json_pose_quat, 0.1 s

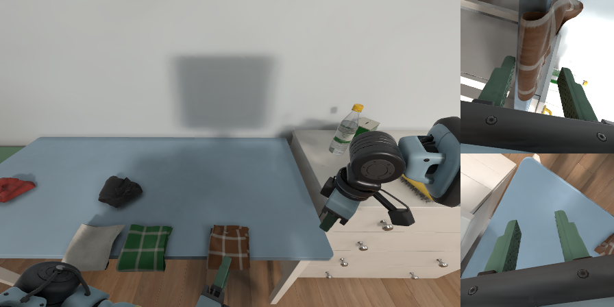R 420 -249 932, 0 1 -100, -71 70 1, 40. L 349 12 808, 92 -33 -18, 17 -6 98, 50. Base. Head 0 40. Camera 191 0 1340, 77 0 -64, 0 -100 0
{"right": {"position": [0.420, -0.249, 0.932], "rotation": [0.001, -0.388, 0.922, 0.003], "gripper": 0.040}, "left": {"position": [0.349, 0.012, 0.808], "rotation": [0.522, 0.630, 0.442, 0.367], "gripper": 0.050}, "base": [0.000, 0.000, 0.000], "head": [0.001, 0.698]}

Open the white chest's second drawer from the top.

{"right": {"position": [0.419, -0.248, 0.933]}, "left": {"position": [0.349, 0.007, 0.808], "rotation": [0.522, 0.631, 0.442, 0.367]}}
